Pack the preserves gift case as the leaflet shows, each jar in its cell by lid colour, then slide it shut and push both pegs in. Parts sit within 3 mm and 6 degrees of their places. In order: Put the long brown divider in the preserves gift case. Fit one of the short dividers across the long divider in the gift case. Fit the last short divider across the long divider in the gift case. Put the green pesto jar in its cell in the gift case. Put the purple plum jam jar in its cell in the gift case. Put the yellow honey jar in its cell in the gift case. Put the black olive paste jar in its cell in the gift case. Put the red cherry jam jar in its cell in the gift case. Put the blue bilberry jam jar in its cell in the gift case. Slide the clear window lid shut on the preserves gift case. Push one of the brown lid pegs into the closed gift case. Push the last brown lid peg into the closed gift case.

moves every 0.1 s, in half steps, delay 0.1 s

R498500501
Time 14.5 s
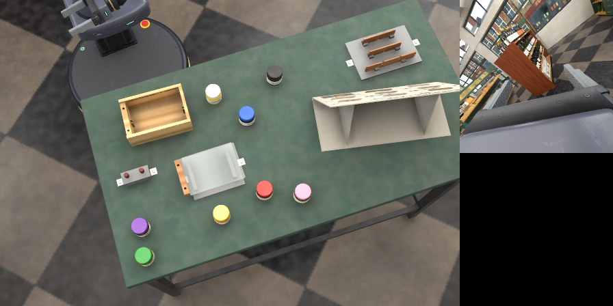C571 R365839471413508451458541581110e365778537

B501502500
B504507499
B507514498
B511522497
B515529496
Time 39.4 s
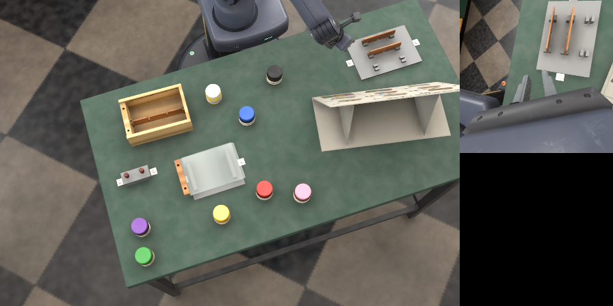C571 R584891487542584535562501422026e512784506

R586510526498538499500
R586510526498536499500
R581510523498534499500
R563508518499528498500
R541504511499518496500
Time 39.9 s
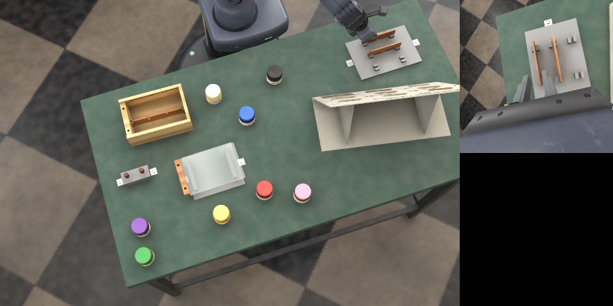C571 R605894493551584519535500406026e521786510

R520500505499510496500
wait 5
R498498499
hold
hold
hold
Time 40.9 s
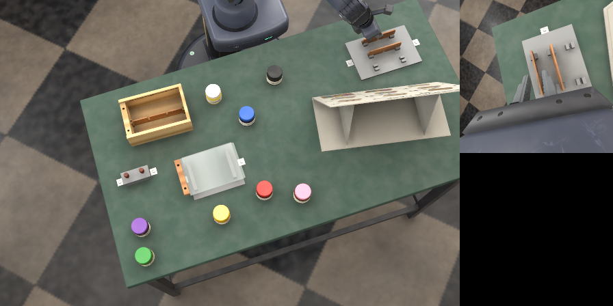C571 R608894494553583517531499405026e522787510

R496514501
R494530502
R496536501
R498532501
R498522501
R496512501
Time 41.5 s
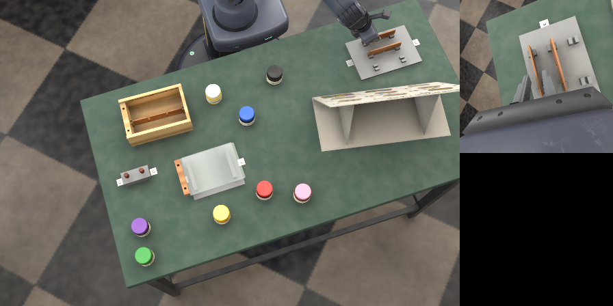C571 R608902494553583517531500405026e527789508

hold
hold
R498498499498500501474
hold
hold
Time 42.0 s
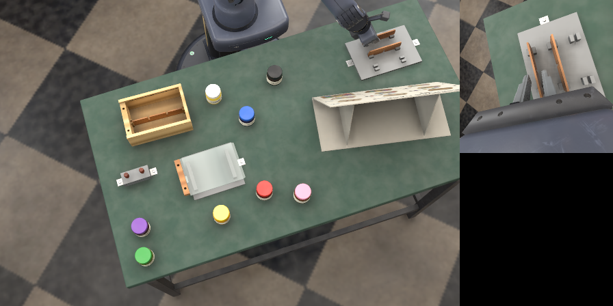C571 R608903494553583516531499405016e527790508

hold
hold
hold
R498496501
R498482501
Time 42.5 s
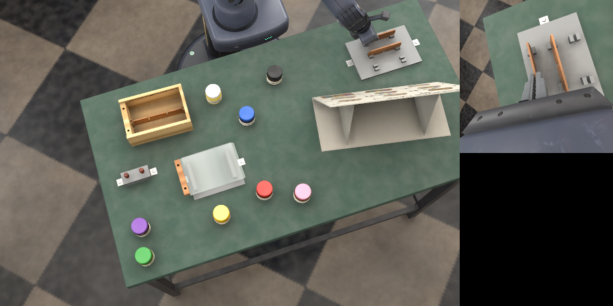C571 R608903494553584516531499405003e527789508

R500468500
R500464500
R498470501
R498482499
hold
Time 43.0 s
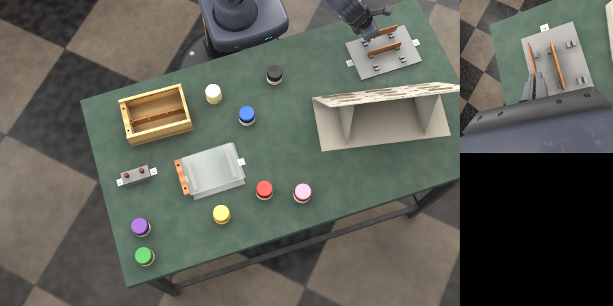C571 R608896494553584516531499405003e523787510

R498498501
hold
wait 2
R477494492502506499500
R454490484502512499500
R426486475500520500500
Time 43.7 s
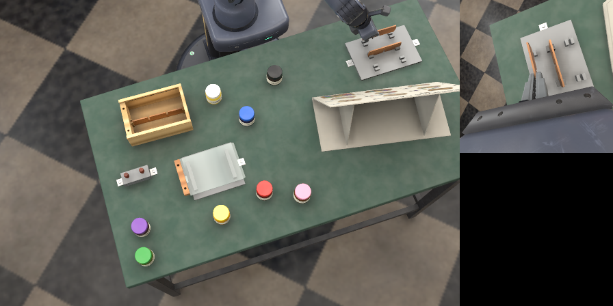C571 R603895492554583515527500404003e519785511

R408484470498524501500
R400482468500526500500
R397482467501528502500
R395482465501528502500
R394482463501528502500
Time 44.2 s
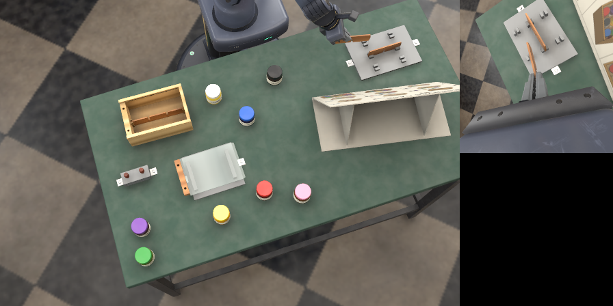C571 R577890484556583501503500400003e498779518

R396484463499528502500
R397484460498528501500
R397484460500528500500
R397484460501528502500
R399484458501526502500
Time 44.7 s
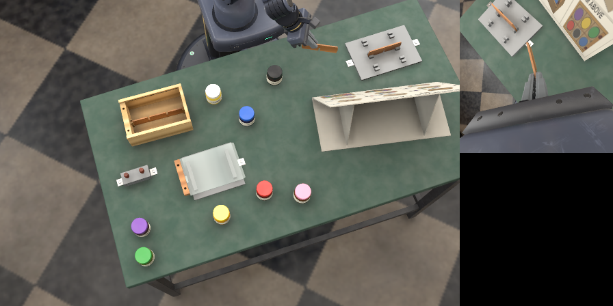C571 R549885475554583487477500403003e483778533

R398484456501528502500
R398484456501528502500
R398484456499528502500
R400486453499530502500
R397486450501534502500
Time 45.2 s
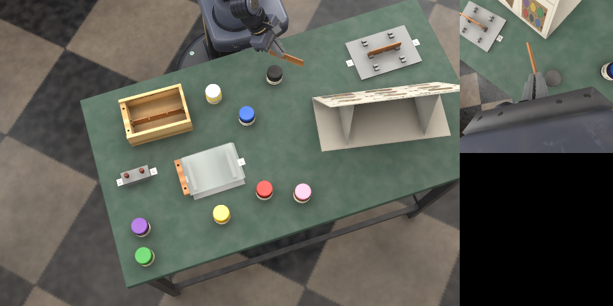C571 R521881464549583473453500412003e485779545

R397490452501534502500
R397494452501532502500
R395496453501530502500
R395498453501530502500
R396500454501530502500
